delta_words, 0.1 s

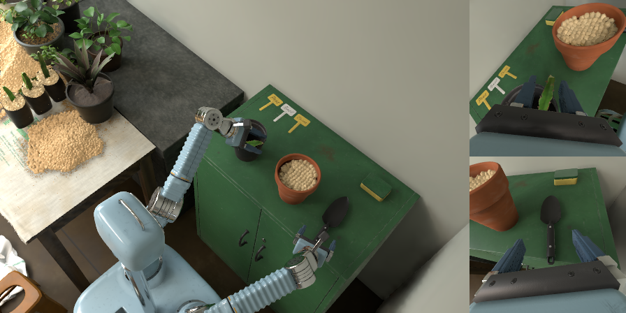R 326 1362 594, 41 57 72, 87 0 -49, 94. L 140 1295 914, 79 61 0, -29 38 -88, 46. Camera 2332, 3 83 55, 100 -4 0

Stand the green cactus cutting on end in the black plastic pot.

R right 0 tipaway 0 L left 1 away 1 ccw 1 close 40
